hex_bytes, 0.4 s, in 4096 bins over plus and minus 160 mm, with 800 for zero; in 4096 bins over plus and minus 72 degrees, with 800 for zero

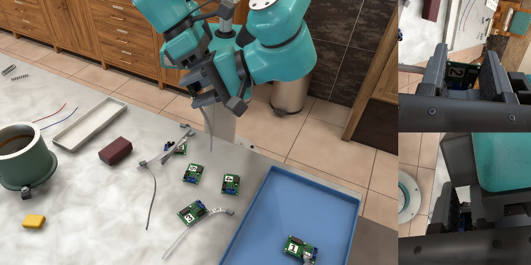R 19 336 525, 54 81 -23, -19 -15 -97, 16. L -15 343 486, -87 49 9, -46 -86 21, 39. Camera 1395, -1 68 73, 100 1 0

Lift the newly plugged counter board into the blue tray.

7E67FE8118077F57F1EB9800800800800800800B96
